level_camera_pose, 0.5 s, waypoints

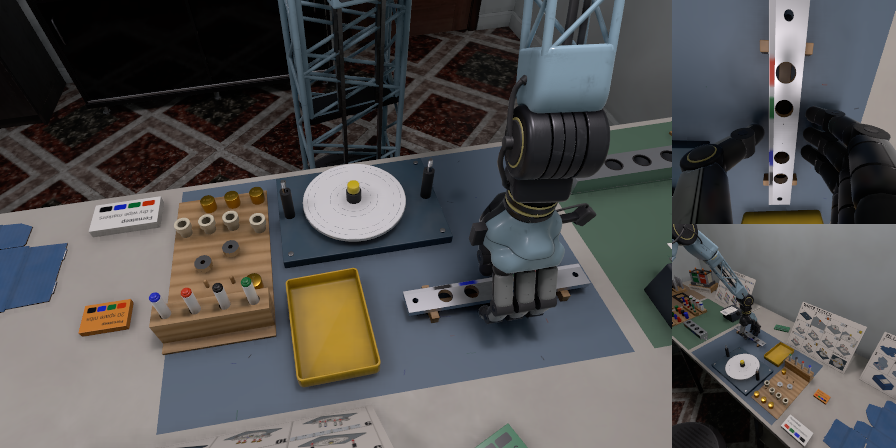R 219 592 358, 0 100 -4, 14 -4 -99, 52, tips 0 -39 176, 30 37 178, 0 37 178, -30 36 178. Base. Camera 620, -4 77 64, 100 6 0
R555648339500600496514496401052t500500500i500500500m500500500r500500500 B500500500

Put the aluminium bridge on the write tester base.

R555649340501600496514496401044t500505500i500495500m500494500r500495500
